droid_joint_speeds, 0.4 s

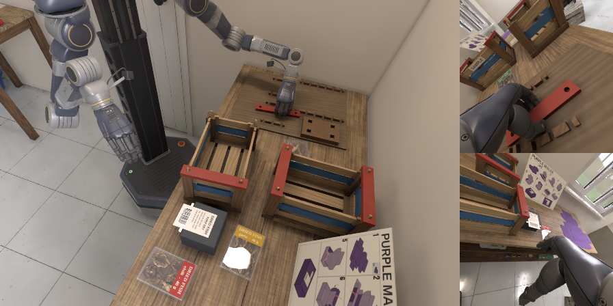R joints 83 28 -76 139 26 -104 18, 357 -235 194, 0 0 -100, 100 0 0, 96, tips 15 -12 123, 21 106 124, 4 106 125, -13 107 122, -28 104 102. L joints 81 47 -67 66 79 -83 -83, 424 433 26, 0 1 -100, -55 84 1, 29, tips 16 -25 124, 21 -69 125, 4 -68 125, -13 -67 122, -28 -66 109. Torso joints 576. Base. Camera 930 -362 826, -44 44 -78, 65 76 6

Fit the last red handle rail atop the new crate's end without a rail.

[0.00, 0.00, 0.01, 0.00, 0.00, 0.00, 0.00, 0.00, 0.000, 0.000, 0.000, 0.000, 0.000, 0.000, 0.000, 0.000, 0.000, 0.000, 0.000, 0.000, 0.000, 0.000, 0.000, 0.06, 0.13, -0.01, 0.43, 0.08, -0.16, 0.41, 0.85, 0.000, 0.000, 0.000, 0.000, 0.003, 0.000, 0.000, 0.002, 0.000, 0.000, 0.000, 0.000, 0.000, 0.004, 0.000, -0.001, 0.000, 0.000, 0.000]
